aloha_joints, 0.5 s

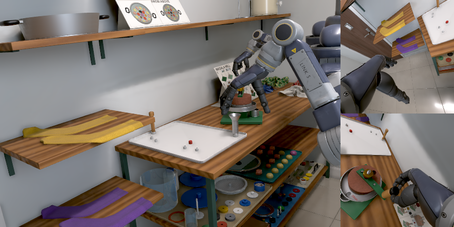R joints 77 85 -62 45 96 -84 -53, 475 -610 242, 0 1 -100, 95 32 0, 21, tips 15 27 125, 24 64 125, 6 62 125, -11 43 56, -22 42 51. L joints -93 -66 145 127 82 -114 20, 322 350 308, 0 0 -100, -100 0 0, 96, tips 15 12 123, 21 -106 124, 4 -106 125, -13 -107 122, -28 -104 102. Torso joints 581. Base. Camera 198 1249 567, 36 -89 -27, -93 -35 -9
[-1.616, -1.160, 2.525, 2.219, 1.431, -1.983, 0.352, 1.00, 0.015, 0.012, 0.123, 0.021, -0.106, 0.124, 0.004, -0.106, 0.125, -0.013, -0.107, 0.122, -0.028, -0.104, 0.102, 1.342, 1.475, -1.080, 0.778, 1.671, -1.458, -0.930, 0.22, 0.015, 0.027, 0.125, 0.024, 0.064, 0.125, 0.006, 0.062, 0.125, -0.011, 0.043, 0.056, -0.022, 0.042, 0.051, 0.581, 0.000, 0.000, 0.000]

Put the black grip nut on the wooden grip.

[-1.616, -1.163, 2.529, 2.218, 1.436, -1.984, 0.354, 1.00, 0.015, 0.012, 0.123, 0.021, -0.106, 0.124, 0.004, -0.106, 0.125, -0.013, -0.107, 0.122, -0.028, -0.104, 0.102, 1.439, 1.458, -1.145, 0.997, 1.584, -1.312, -0.579, 0.06, 0.015, 0.039, 0.121, 0.023, 0.058, 0.123, 0.006, 0.057, 0.123, -0.011, 0.043, 0.056, -0.021, 0.042, 0.051, 0.580, 0.000, 0.000, 0.000]
